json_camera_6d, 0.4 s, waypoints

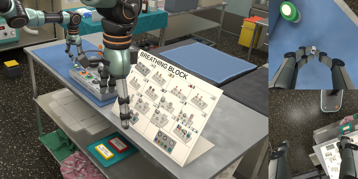R -44 33 674, -6 86 51, -34 -50 80, 126, tips 0 -75 146, 12 74 147, -12 74 147. L -340 -178 1634, -6 86 51, -96 -18 21, 3, tips 0 12 145, 12 -11 148, -12 -4 145. Base. Camera 736, 6 -86 -51
{"right": {"position": [-0.044, 0.033, 0.674], "rotation": [-0.939, 0.124, -0.320, -0.338, -0.496, 0.800], "gripper": 0.126, "thumb": [0.000, -0.075, 0.146], "index": [0.012, 0.074, 0.147], "middle": [-0.012, 0.074, 0.147]}, "left": {"position": [-0.340, -0.178, 1.634], "rotation": [-0.271, 0.475, -0.837, -0.961, -0.184, 0.207], "gripper": 0.003, "thumb": [0.000, 0.012, 0.145], "index": [0.012, -0.011, 0.148], "middle": [-0.012, -0.004, 0.145]}, "base": [0.000, 0.000, 0.000]}

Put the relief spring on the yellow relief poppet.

{"right": {"position": [-0.045, 0.033, 0.674], "rotation": [-0.939, 0.125, -0.319, -0.338, -0.495, 0.800], "gripper": 0.126, "thumb": [0.000, -0.075, 0.146], "index": [0.012, 0.074, 0.147], "middle": [-0.012, 0.074, 0.147]}, "left": {"position": [-0.337, -0.232, 1.603], "rotation": [-0.271, 0.476, -0.837, -0.961, -0.184, 0.207], "gripper": 0.000, "thumb": [0.000, 0.005, 0.143], "index": [0.012, -0.001, 0.144], "middle": [-0.012, -0.004, 0.145]}, "base": [0.000, 0.000, 0.000]}
